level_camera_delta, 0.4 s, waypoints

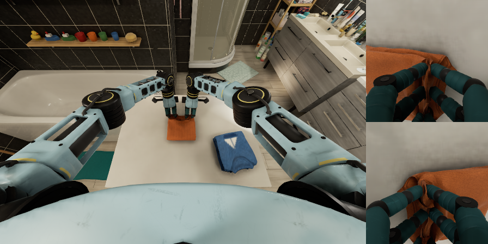R 38 612 395, -9 96 -28, 1 -28 -96, 0, tips 19 -11 129, 19 4 131, -19 9 133, -19 -5 131. L -64 611 398, 9 96 -27, 0 27 96, 0, tips 18 11 130, 19 -6 131, -19 -7 132, -19 10 132. Base. Head 0 60. Camera 658, 0 87 50, 100 0 0

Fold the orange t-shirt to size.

R500508503500500499500t500527484i500461465m500456464r500541465 L500508503501500501499t500472483i500540466m500543463r500457465 B500500500 E500498
